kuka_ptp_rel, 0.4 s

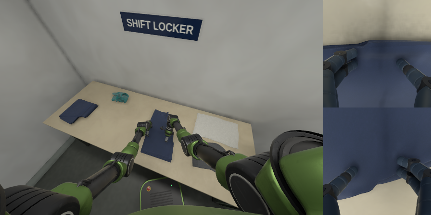R joints -6 26 37 23 -96 33, 507 -131 823, 0 0 -100, 85 -52 0, 69, tips 0 -44 146, 12 43 147, -12 43 147. L joints -18 21 47 14 -28 160, 592 46 827, 0 0 -100, 89 -46 0, 69, tips 0 44 146, 12 -42 147, -12 -43 147. Torso joints 813. Base. Head -8 52. Camera 110 -11 1812, 61 -9 -79, -14 -99 0

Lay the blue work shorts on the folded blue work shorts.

R: PTP_REL {A1 0.10, A2 0.83, A3 -2.25, A4 -0.10, A5 1.25, A6 -0.64}
R: GRIP(69.4)
L: PTP_REL {A1 0.01, A2 0.38, A3 -0.95, A4 0.28, A5 0.53, A6 -0.32}
L: GRIP(69.5)
